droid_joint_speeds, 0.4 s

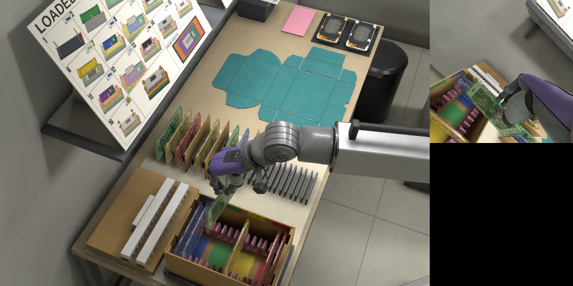R joints -33 91 197 -8 -55 14, 714 430 224, 0 0 -100, 93 38 0, 4, tips 16 39 122, 23 60 122, 6 56 124, -8 29 65, -17 31 56. Torso joints 673. Base. Camera 292 946 1205, 42 -48 -77, -76 -65 0

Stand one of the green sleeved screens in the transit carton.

[-0.17, -0.01, 0.051, -0.12, -0.03, 0.19, 1.00, 0.000, 0.000, 0.000, 0.000, 0.000, 0.000, 0.000, 0.000, 0.000, 0.000, 0.000, 0.000, 0.000, 0.000, 0.000, 0.000, 0.000, 0.000, 0.000]
